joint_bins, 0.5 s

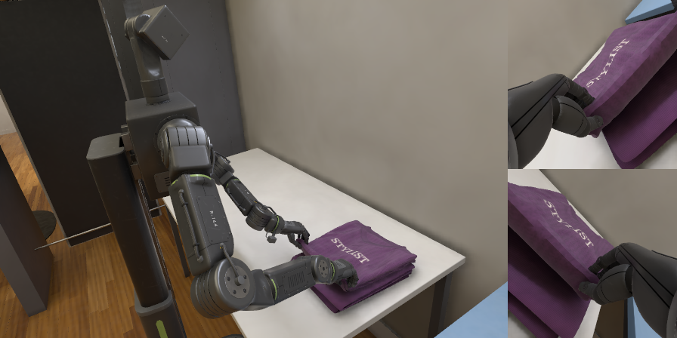R joints -11 50 -26 99 -164 17 -150, 426 -293 86, 23 7 -97, 93 27 24, 2, tips 19 35 103, 19 52 106, 3 48 105, -10 43 103, -24 44 92. L joints 31 9 -90 86 -21 -72 90, 406 -83 87, 24 -3 -97, -96 13 -24, 4, tips 13 -34 103, 18 -51 106, 3 -51 105, -11 -48 103, -23 -47 92. Torso joints 920. Base. Camera 0 -894 804, 29 87 -41, 92 -36 -12

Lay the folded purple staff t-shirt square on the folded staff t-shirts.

127 127 128 126 127 126 128 0 128 128 128 128 128 128 128 128 128 128 128 128 128 128 128 127 127 127 126 126 129 129 0 128 128 128 128 128 128 128 128 128 128 128 128 128 128 128 128 128 128 128
